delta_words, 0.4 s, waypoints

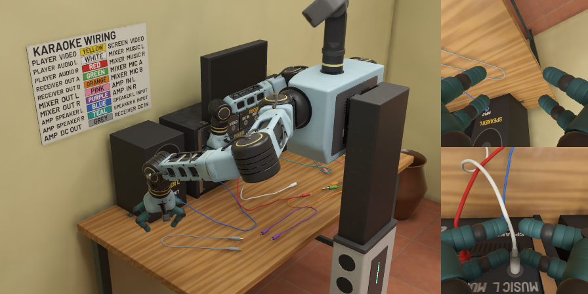R -18 877 1766, -4 100 4, -68 0 -74, 9, tips 19 -14 108, 19 12 108, -19 13 107, -19 -14 107. L -183 824 1289, -9 95 29, -95 0 -30, 57, tips 19 36 119, 19 -37 119, -19 -37 119, -19 36 119. Base. Camera 1015, 0 41 91, 100 1 0

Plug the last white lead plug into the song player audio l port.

R right 50 up 25 near 14 cw 9 tipright 1 open 24t500489501i500514501m500511502r500489502 L right 0 open 1t500500500i500500500m500499501r500500500 B500500500
